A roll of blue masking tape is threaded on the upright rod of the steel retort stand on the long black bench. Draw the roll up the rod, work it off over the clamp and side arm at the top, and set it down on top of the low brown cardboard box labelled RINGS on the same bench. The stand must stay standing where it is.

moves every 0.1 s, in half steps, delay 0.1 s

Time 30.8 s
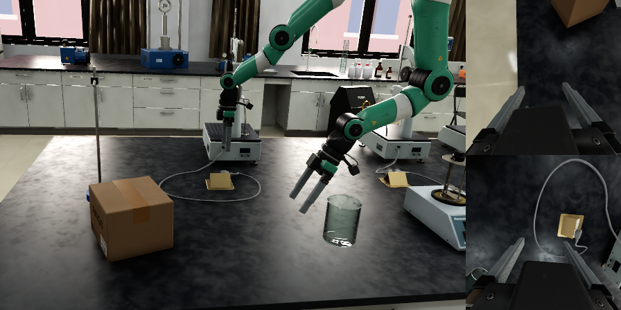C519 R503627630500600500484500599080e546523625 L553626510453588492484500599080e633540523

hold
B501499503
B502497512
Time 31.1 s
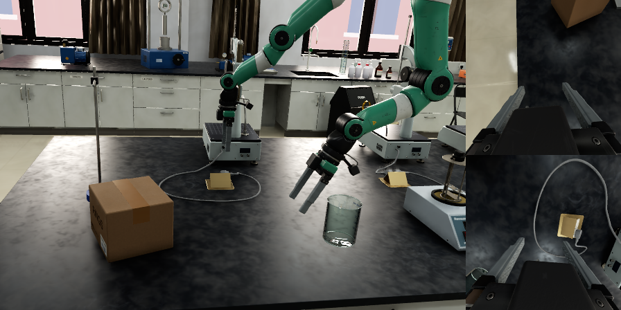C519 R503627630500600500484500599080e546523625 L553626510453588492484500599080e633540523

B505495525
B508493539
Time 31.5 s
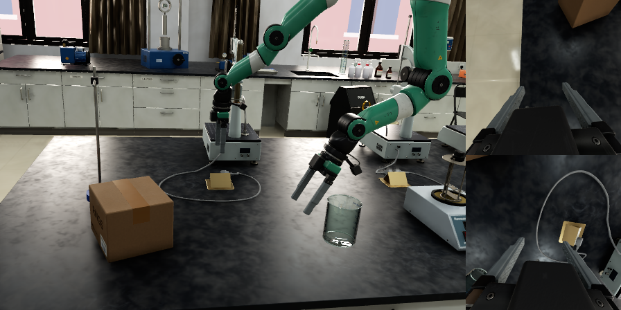C519 R495627623500600500476500597080e540523622 L555626508453588488476500597080e634540526

B514487568
B516486574
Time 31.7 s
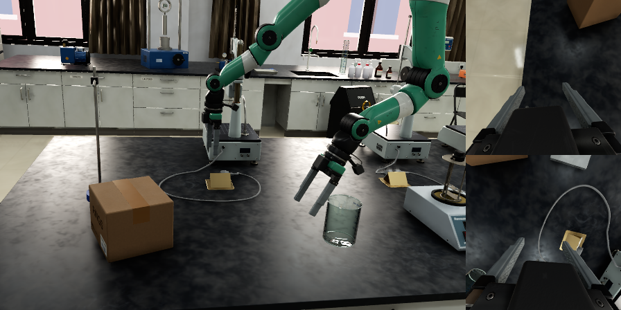C519 R488627616500600500467500595080e533523619 L558626506455588484468500595080e635540531

B516485578
B516484580
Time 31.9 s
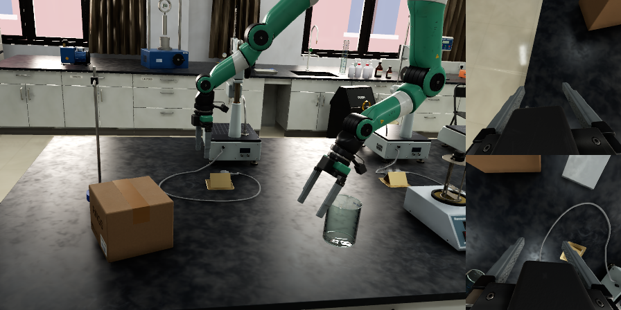C519 R480627605500600500457500590080e525522613 L561626503457588480457500590080e635540537

B517485580
B516485578
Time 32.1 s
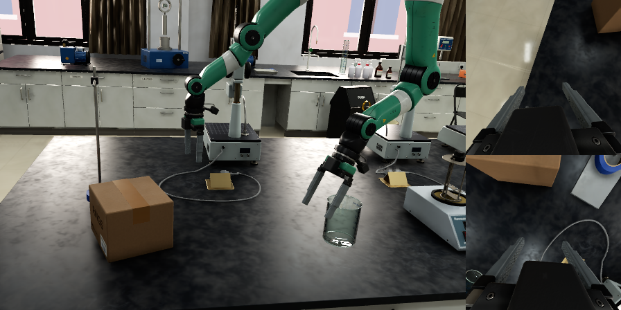C519 R473627593500600500447500585080e516522606 L565626502459588475447500585080e635540543

B515486573
B513487566
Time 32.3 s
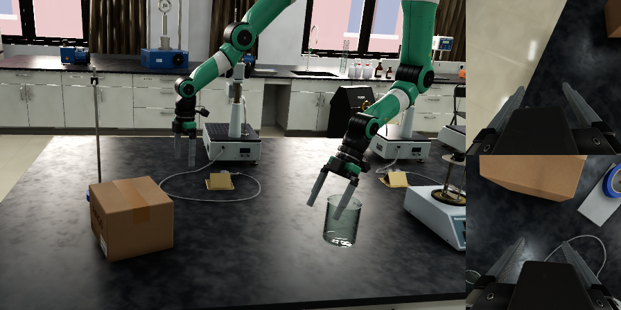C519 R467627580500600500438500578080e509522599 L569626500462588470438500578080e633540549

B512489556
B510491546
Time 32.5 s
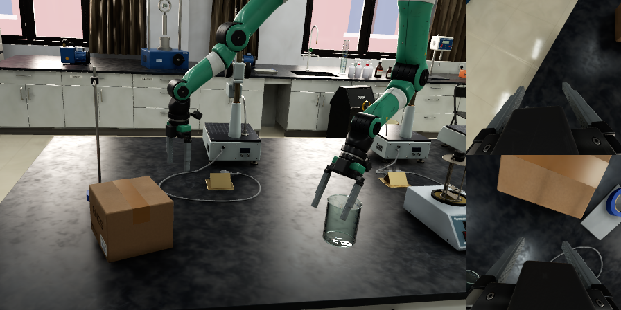C519 R463627570500600500431500572080e503522591 L573626499465588467431500572080e632540555

B507493535
B504496523
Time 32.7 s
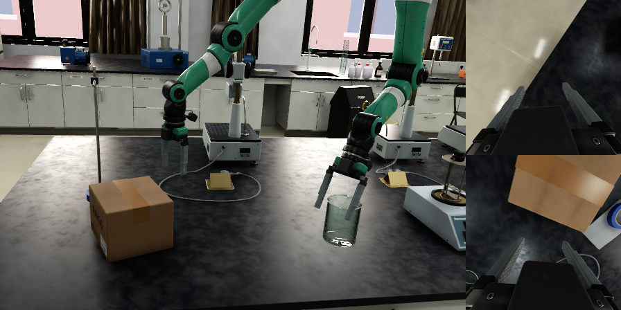C519 R461627562500600500426500568080e499522586 L575626499467588465427500568080e630540558

hold
hold
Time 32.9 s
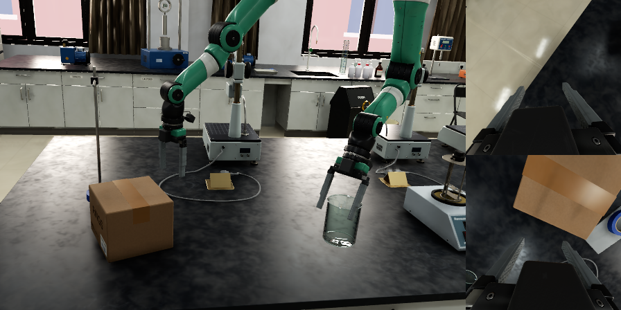C519 R461627559500600500425500566080e498522583 L576626499468588464425500566080e630540560

hold
hold
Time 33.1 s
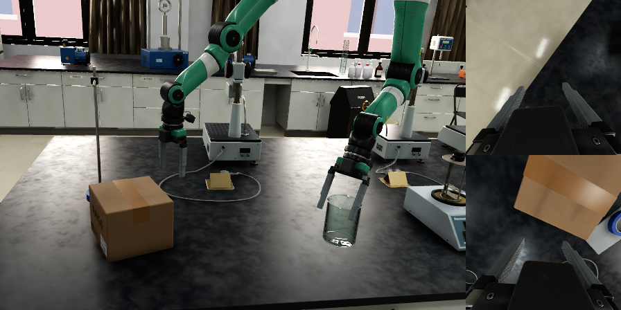C519 R461627559500600500425500566080e498522582 L576626499468588464425500566080e630540560

hold
R469492494493502509500 L484490483497500503500
R435484487486504517500 L467480464493500505500
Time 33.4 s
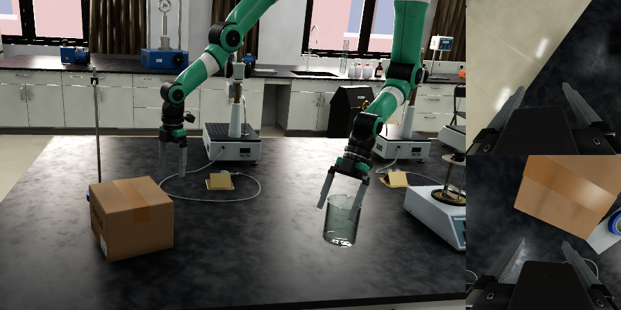C519 R461627559500600500425500566080e498523583 L576626499468588464425500566080e630540560

R400474487477508527500 L444464437489500509500
R379466493472512532500 L431452421486500513500
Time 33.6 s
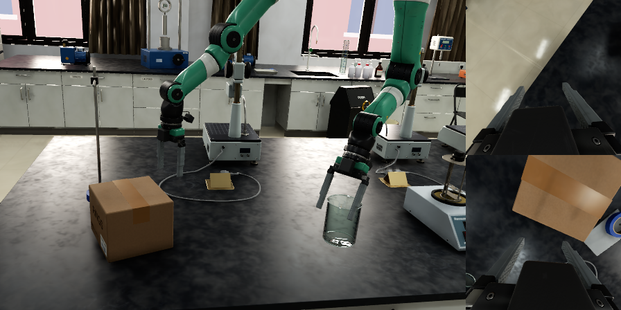C519 R458626558497600497425499566080e498523584 L574625497467587463425500566080e629540559

R373464509469514535500 L421440408483500516500
R375464524468516536500 L417434403481500517500
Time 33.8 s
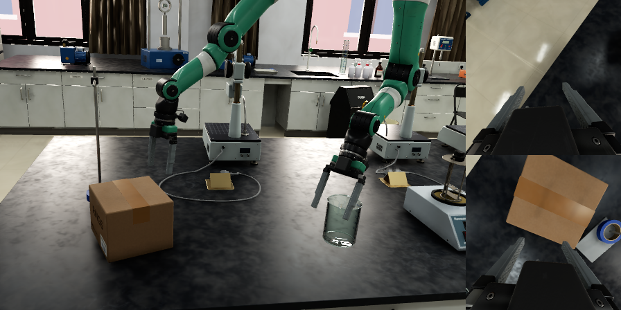C519 R449624557488599490427498568080e497523586 L569622491465585460425500566080e627541556

R381464537467518539500 L414426402481500517500
R388462549467518539497 L415422404481500517500
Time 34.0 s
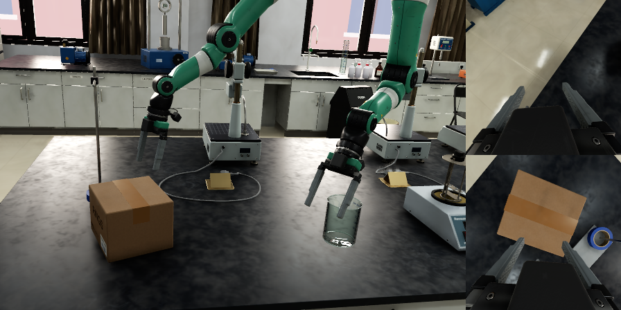C519 R439621559479596483430498572080e496524589 L563617484461581456425500566080e623542553

R399462559467520540500 L417416405479500518500
R408462568469520540491 L418412407479500518500
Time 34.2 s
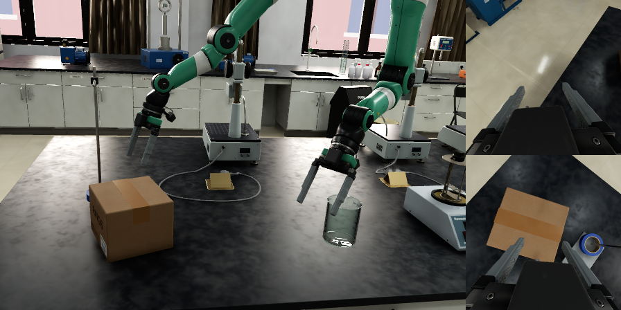C519 R430618562468592475434498575080e496526594 L556611476458577452425500566080e620542549

R419462574472522541500 L421406408479500518500
R425462578474526540494 L422402412481500517500
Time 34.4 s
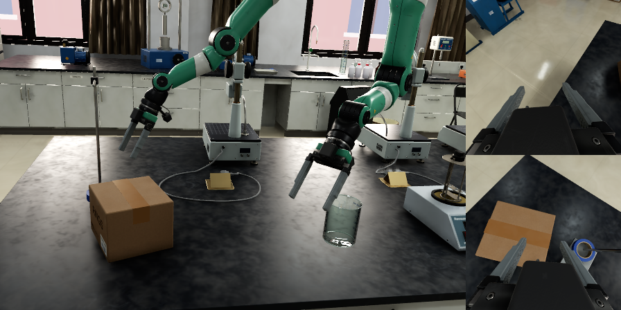C519 R422615567458585469438498579071e497527599 L550604468454572448425500566080e616543545

R432460580477528538500 L426398414481498517500
R441460580479532537494 L427396418480498515500
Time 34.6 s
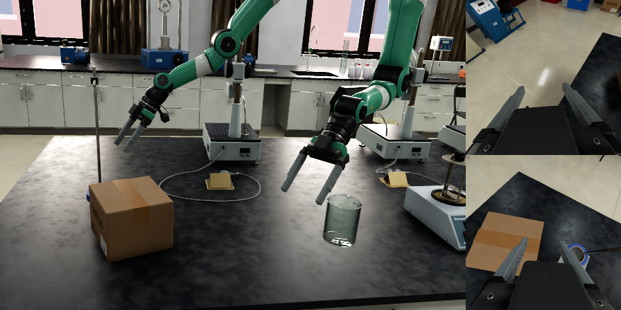C519 R416612572447577466444498583065e498529603 L543597461451567444425500566080e613542541

R447460578483534536500 L431392421479500516500
R452460575487536534495 L432388423479500518500
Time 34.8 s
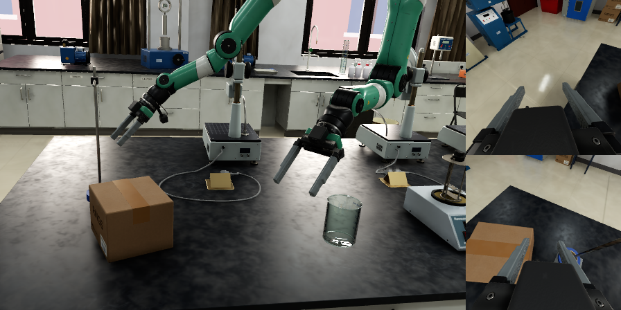C519 R411609579437570466451498587059e499530606 L538588455448562441425500566080e609542537

R455460572489540531500 L437384425479500518500
R459462570492542527494 L438380427479500518500
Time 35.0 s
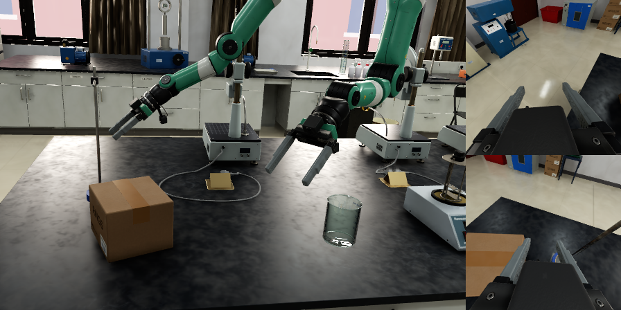C519 R407605585427562469459497591054e501531607 L532580448446556438425500566080e606541533

R463464566494544522500 L442378431481500517500
R466464563495546519494 L443374435481500517500
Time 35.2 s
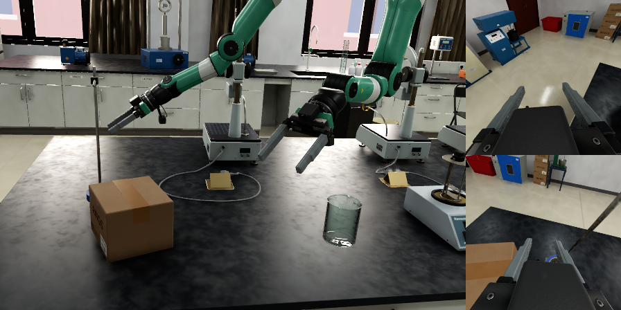C519 R403602590420555476470497595048e502532608 L527571443443550435425500566080e602540529

R469464555497548514500 L445372439481500517500
R478466549498550510494e502500480 L449370442479500518500
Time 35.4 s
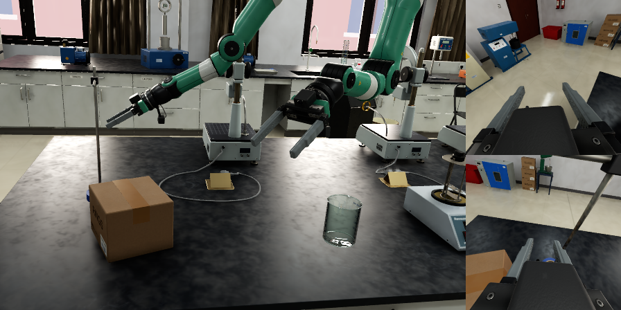C519 R400599597414549488485497599042e502532607 L521558436441543432425500566080e597537523

R486464548500550504500 L453366446479500518500
R497466549501552497500 L456364449479500518500
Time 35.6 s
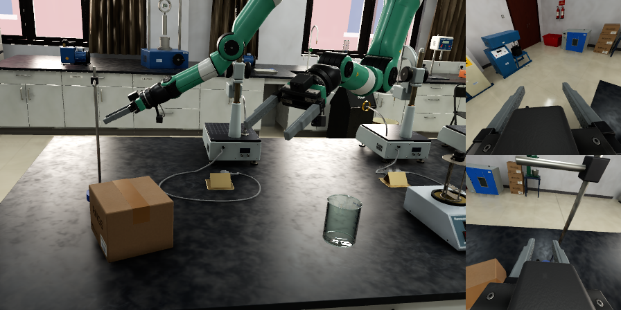C519 R398596599412547497495497600036e502531606 L518551432439538430425500566080e596535521

R505462552499552487500 L460360454481500517500
R507456551495548483500 L461360456481500517500
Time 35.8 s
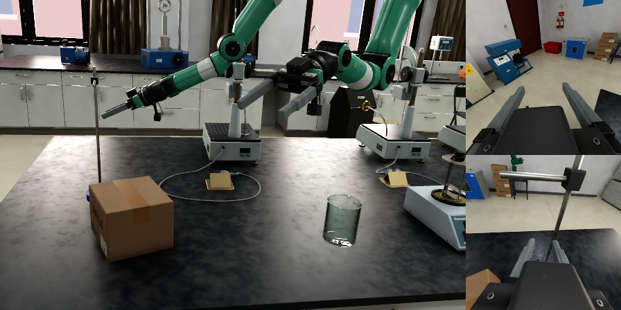C519 R397593604412546509509497600036e503532605 L515540428438531428425500566080e593534518

R506444554491544480500 L466366462481500517500
R502438554488540477500 L471376469482500514500
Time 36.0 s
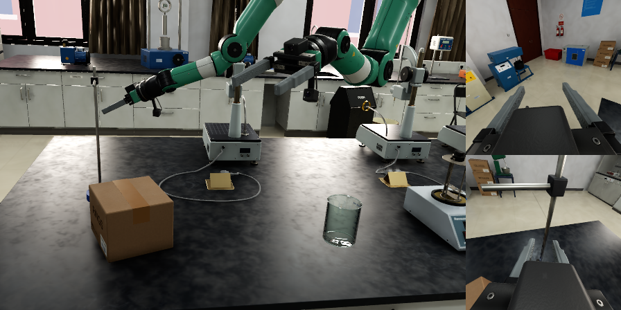C519 R397590608415549521522497597036e504533604 L512529425436524427425500566080e590531514

R496432550488532477500 L479396476486500513500
R492434541486524478500 L484420483489500509500
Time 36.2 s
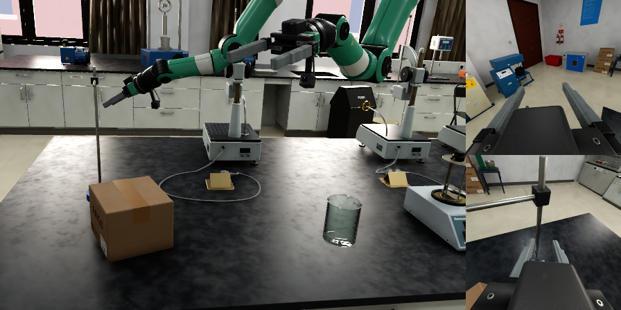C519 R398585612421555529533498594036e504532604 L509519422435518426425500566080e587528511

R491452526489516485500 L491450489
R495472513
